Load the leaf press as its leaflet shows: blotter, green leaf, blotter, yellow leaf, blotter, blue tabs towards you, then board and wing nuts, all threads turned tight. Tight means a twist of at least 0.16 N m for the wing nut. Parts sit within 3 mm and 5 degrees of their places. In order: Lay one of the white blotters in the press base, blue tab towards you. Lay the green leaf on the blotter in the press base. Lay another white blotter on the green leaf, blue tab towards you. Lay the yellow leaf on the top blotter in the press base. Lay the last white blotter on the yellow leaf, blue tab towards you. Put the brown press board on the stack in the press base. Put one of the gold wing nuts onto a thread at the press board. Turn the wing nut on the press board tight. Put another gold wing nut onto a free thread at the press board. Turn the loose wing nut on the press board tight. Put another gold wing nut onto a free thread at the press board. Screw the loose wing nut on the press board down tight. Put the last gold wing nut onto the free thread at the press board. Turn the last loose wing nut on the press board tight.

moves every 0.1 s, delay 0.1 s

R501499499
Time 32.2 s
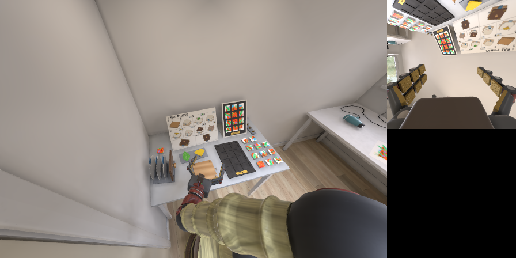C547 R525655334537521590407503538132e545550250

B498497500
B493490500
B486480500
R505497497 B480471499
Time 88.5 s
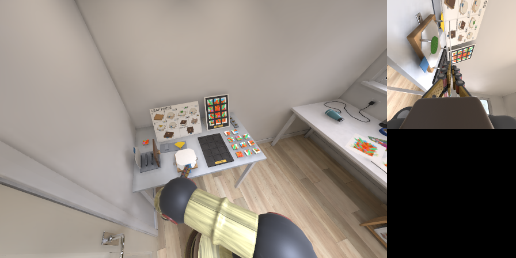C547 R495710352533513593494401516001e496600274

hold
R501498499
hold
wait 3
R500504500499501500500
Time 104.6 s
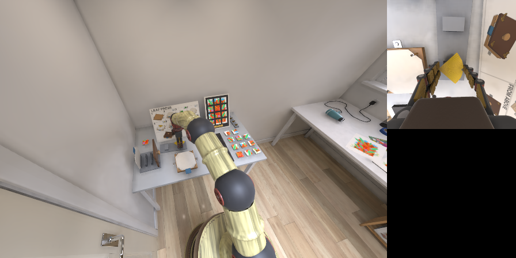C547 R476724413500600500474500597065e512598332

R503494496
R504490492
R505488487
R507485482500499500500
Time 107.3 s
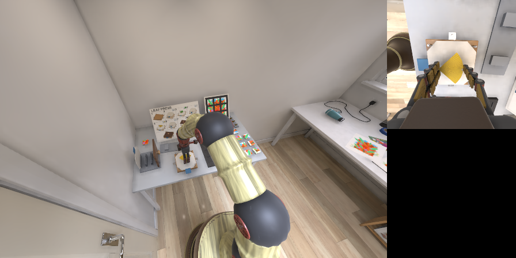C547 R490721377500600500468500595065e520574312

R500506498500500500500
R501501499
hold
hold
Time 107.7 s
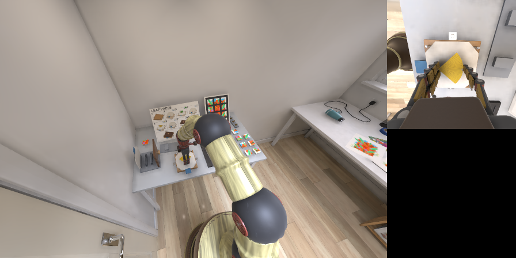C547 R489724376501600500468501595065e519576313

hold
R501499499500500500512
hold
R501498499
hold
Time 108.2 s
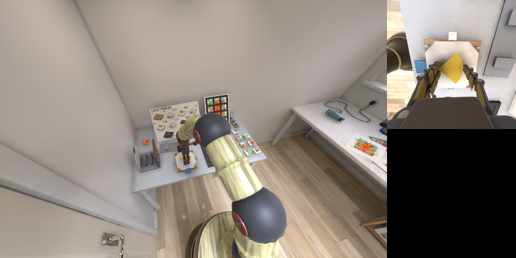C547 R489724376501600500468501595065e519576313

hold
hold
hold
hold
R501496499
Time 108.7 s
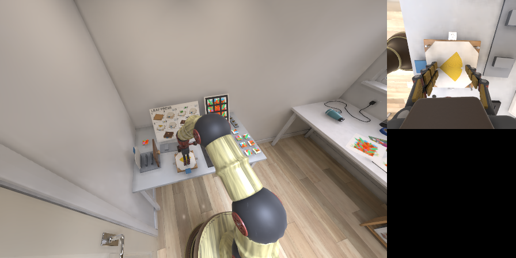C547 R489724376501600500468501595078e519576313

R501493499
R502485499
R502474499500501501500e505492492
R501471500e506490491
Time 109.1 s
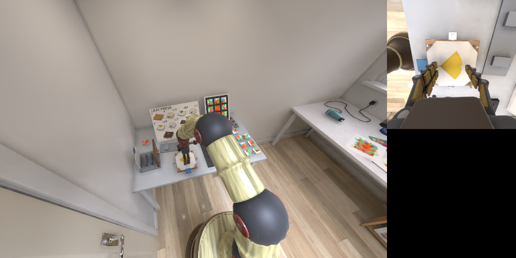C547 R490720376501600500469501595078e520575312

R501476499500500500500e503493495
R501485499e500496499
Re499501502
hold
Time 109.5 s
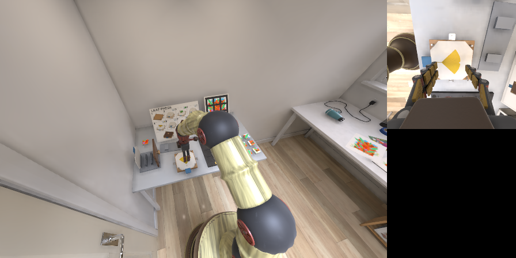C547 R489712377500600500469500595078e522570308

hold
hold
R501502499499501500500
R501508499498502500500
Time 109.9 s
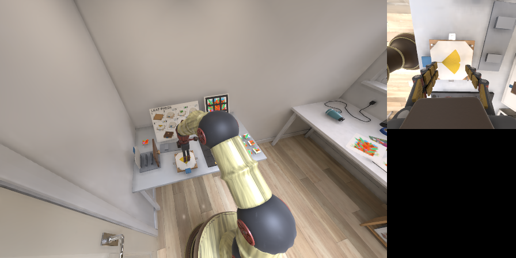C547 R490712376500600500469501595078e522570308

R501517499497503499500
R501522499497504499500
R502521497497503499500
R502515498498502500500
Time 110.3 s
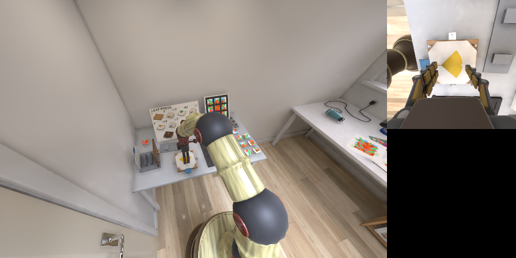C547 R490720376502600495474506596078e520574313

R502508498
R501504498
hold
hold
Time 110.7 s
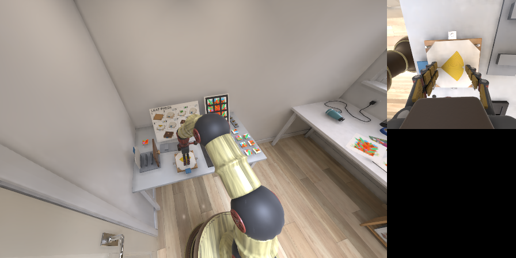C547 R490724376502600493475507597078e519578315

R501499500
hold
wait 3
R501499498
R501500498
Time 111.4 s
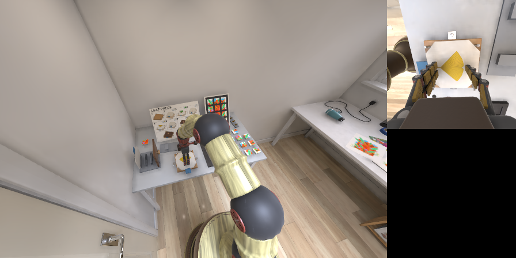C547 R490724376502600494475507597078e519578315

hold
R501500499
hold
R501500499
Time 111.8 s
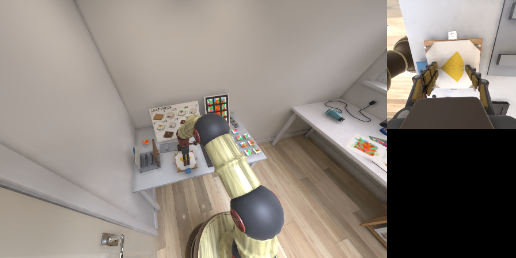C547 R490725376502600494475507597078e519578316

hold
R501499499
R501498499
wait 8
R501498498
R502498498
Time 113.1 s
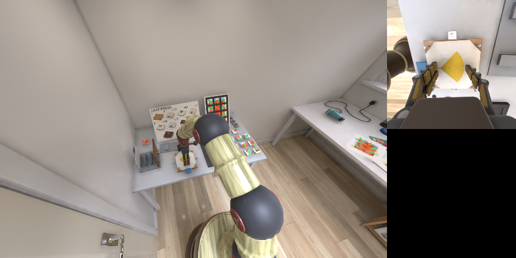C547 R490725376502600494475507597078e519578316

R502498497
R502498497
R501498497
R501498497
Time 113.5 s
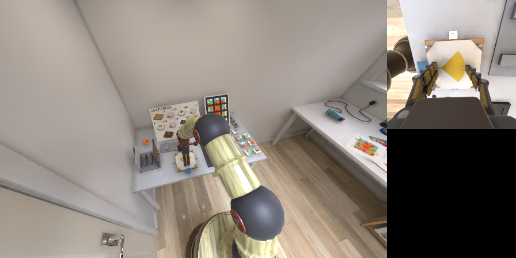C547 R490725375501600494475507597078e519578315

hold
hold
hold
hold
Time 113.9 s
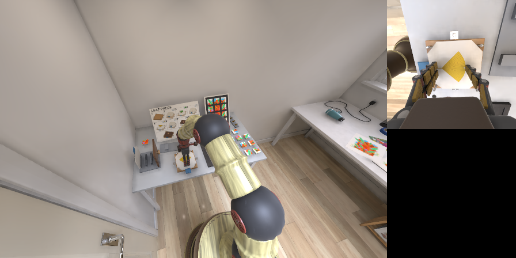C547 R490725375502600494475507597078e519578315

hold
hold
R501498498
hold
hold
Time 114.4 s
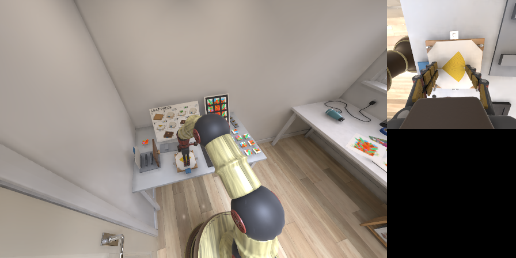C547 R490725375502600494475507597078e519578315

hold
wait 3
R501491500
R501482501
R501472501
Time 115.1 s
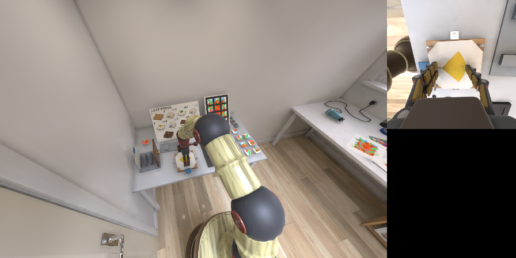C547 R490724374502600493475507597078e519577314

R501469499
R501477499
hold
R501499499
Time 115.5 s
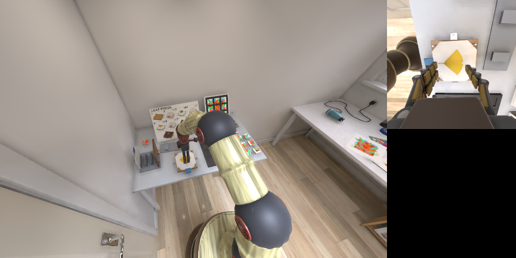C547 R490713375501600494475506597078e521571311

hold
hold
hold
hold
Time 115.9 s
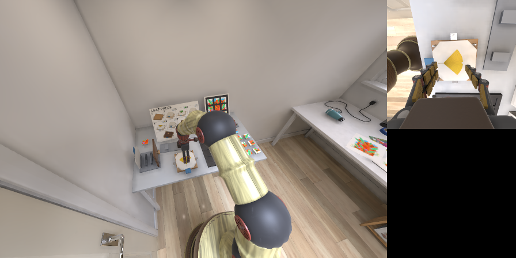C547 R490714375502600493475507597078e521571310

hold
hold
hold
R494493499501496499460
R485487498503490499460
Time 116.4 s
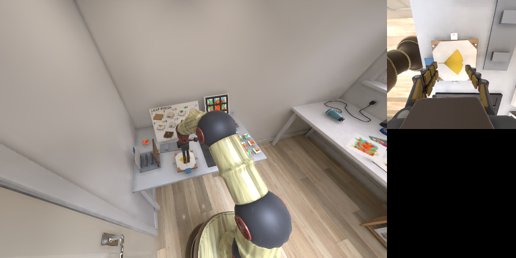C547 R490714375502600493475507597078e521572311

R470477498507481499460
R458469496510474499500
R448463496512468498500
R442462497513465498460
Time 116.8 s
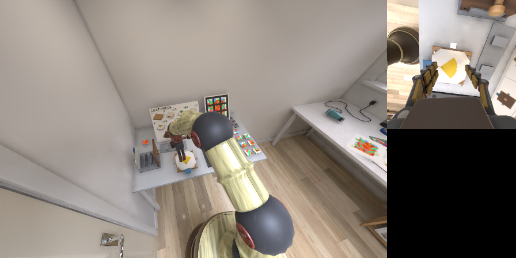C547 R478706374504600503451499587076e517567303

R439464498514465498460
R438467497514466497462
R437471496514466496500
R434474497514466495500
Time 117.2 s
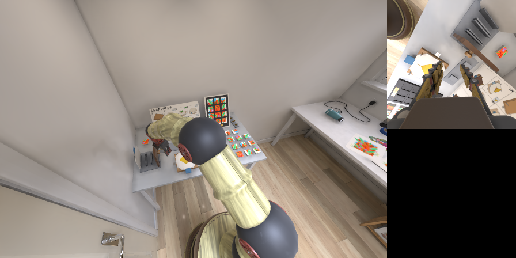C547 R453691374501597524414488550044e509563293

R433479497515467494500
R433484496516469494500
R436489496515472494500
R443492496513475495500
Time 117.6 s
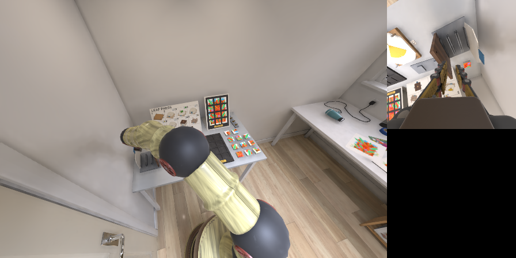C547 R425683374494590543400492502024e499565288

R459495497510482497500
R477496498506490499500
R492497499503496500500
R499497500
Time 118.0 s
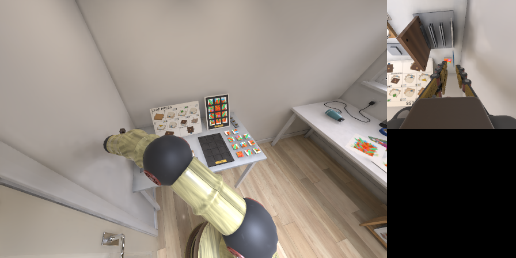C547 R406681373486584553403501474024e492569286

hold
hold
hold
hold
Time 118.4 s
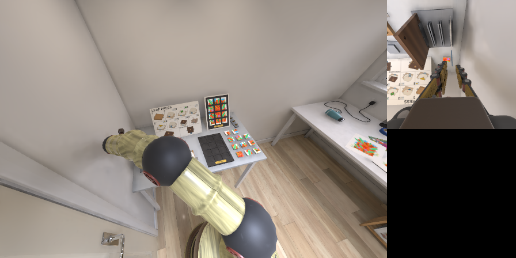C547 R405681373486583554404500473024e491570286

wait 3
R501504498
R500510498
R500516498500499500500
R500518499
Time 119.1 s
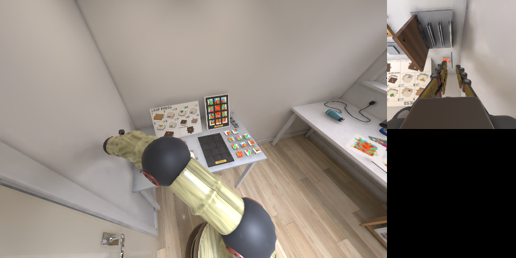C547 R405683373486583554404500474024e491571286

R501515499
R501509498501500501500
R501502498
hold
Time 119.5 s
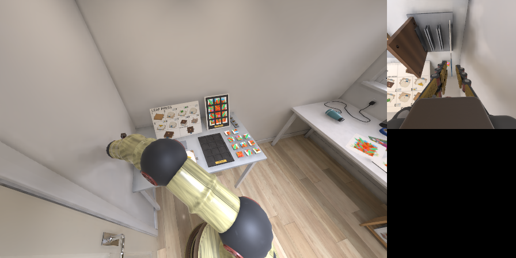C547 R405690373485583554404500473024e489574287

hold
hold
hold
hold
hold
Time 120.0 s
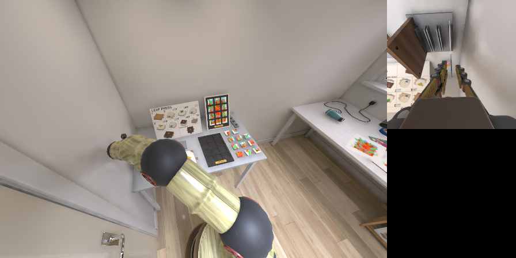C547 R405690373485583554404500473024e489574287

R501498499500500500476
hold
hold
hold
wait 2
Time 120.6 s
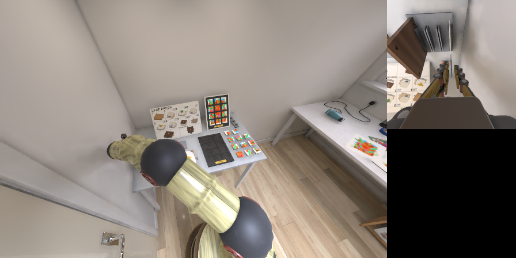C547 R405691373485583554404500473010e489574287

hold
hold
hold
hold
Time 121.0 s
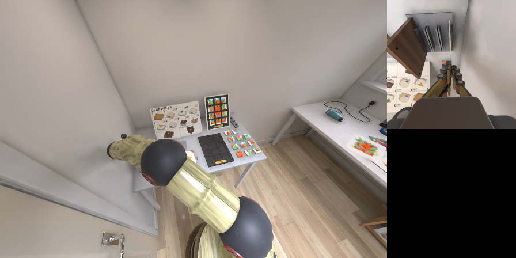C547 R405691373485583554404500473001e489574287

R502495499
R502491499
R502483499
R502473498500501500500
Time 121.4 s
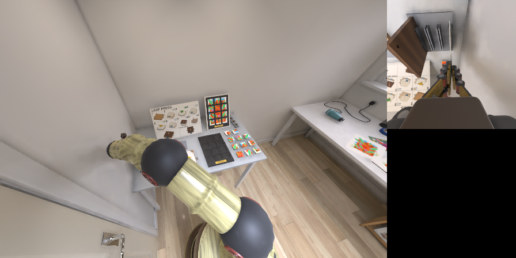C547 R405689373485583554404500473001e490573287

R507463497500505501500
R516457494501512503500
R527452491503520505500
R537449488505527507500
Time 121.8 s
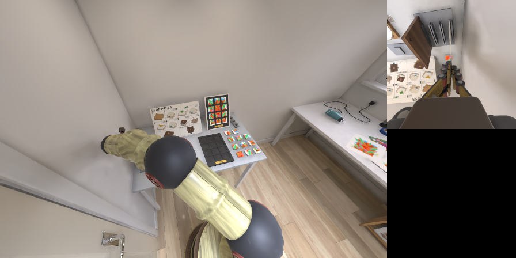C547 R409674371488582557401497484001e494567283

R545451488507531509500
R550454490509533510500
R555462494511535512500
R560473497514535513500
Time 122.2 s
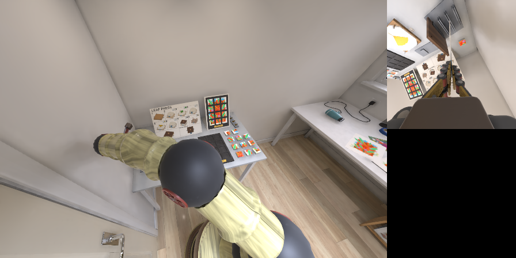C547 R428654367504574567405482526001e505557274

R563489499517534514500
R563506499519532515500
R559523498521529516500
R554536496523526517500
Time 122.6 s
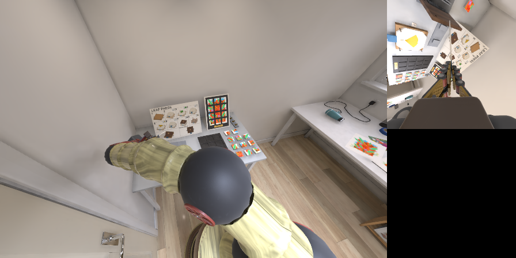C547 R453652367523559577433452557001e514556269

R548545492525523519500
R544551489527519520500
R540553486528514521500
R538554484527510520500
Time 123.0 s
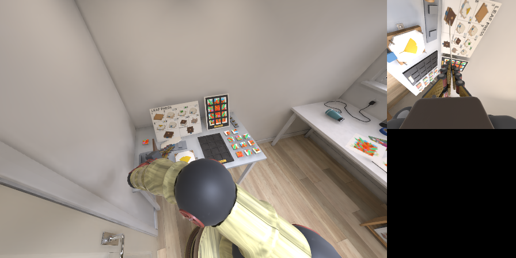C547 R472671364535536586468418547001e511567269

R536554482523506518500
R534556480517503514500
R531553480511501510500
R529548480506499506500
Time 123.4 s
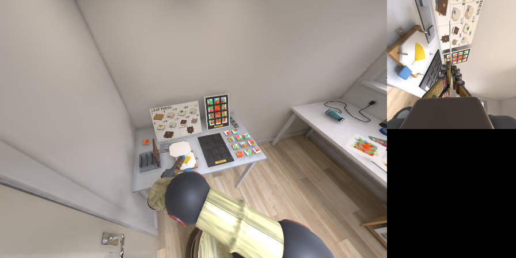C547 R486695357536517592492403521001e502586272

R523537483
R516525488
R508512494
R504504497
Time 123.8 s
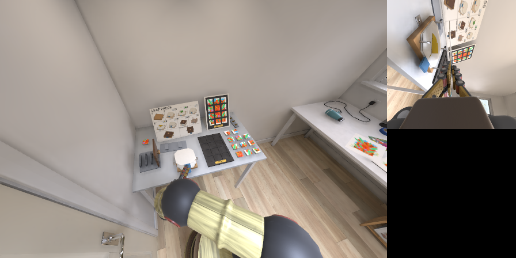C547 R494709351534515593495402517001e498599273

R501499499
hold
Re493501503
hold
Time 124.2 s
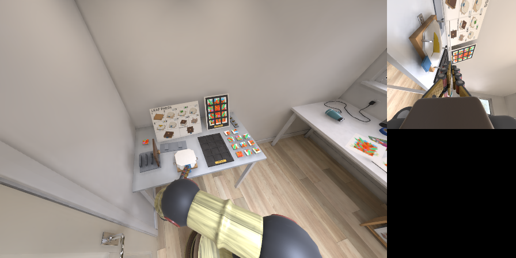C547 R494710351534515593495402518001e498600273

hold
hold
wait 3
R502504502
R502510505
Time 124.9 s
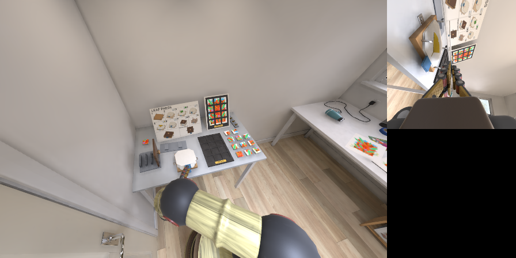C547 R494710351534515593495402518001e497599273

R501513504499499500500
R501512502497499500500
R501510501
R500508502499500500500
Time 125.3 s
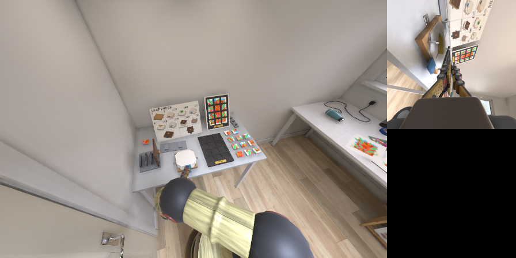C547 R495715352534517593495402519001e496603275

R499505504
R499503504
R501504501502500501500e492509505
R502506498505500502500e486515506
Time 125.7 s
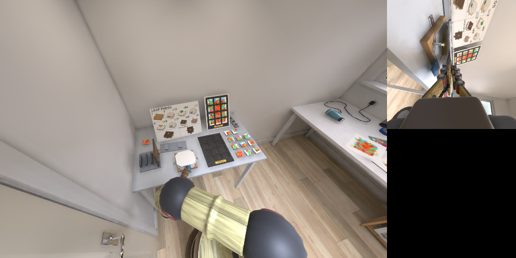C547 R494719354534517593495402520001e495606277

R501509498506500502500e484520507
R501509499506500502500
R501505499504500501500
hold
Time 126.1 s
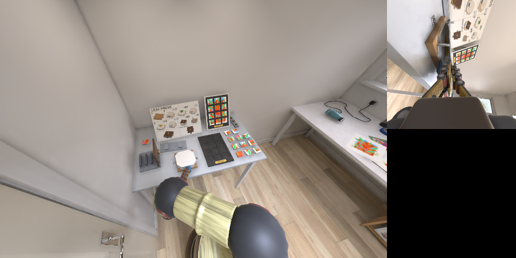C547 R494722354534511594497401512001e490612279

hold
R501498499500500500510
R501498499500500500507
hold
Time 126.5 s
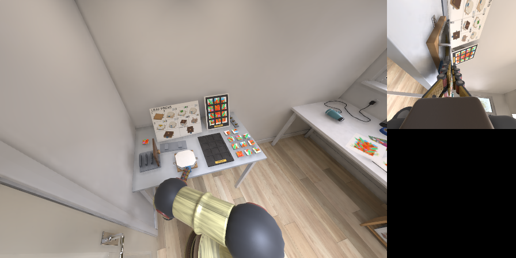C547 R494722354533510594497401511001e489613279

hold
hold
hold
R502499499
